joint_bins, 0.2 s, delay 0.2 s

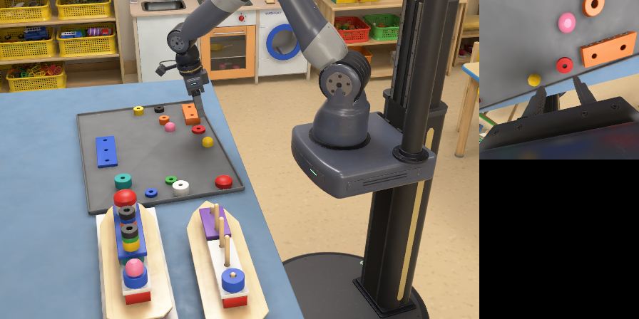R joints 43 44 88 -7 57 -30, 359 -309 92, -17 3 -98, -15 -99 0, 55. Torso joints 517. Base. Camera 795 1232 865, -29 -81 -51, -94 34 0

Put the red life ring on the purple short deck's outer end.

129 131 127 128 126 128 126 128 128 128 128
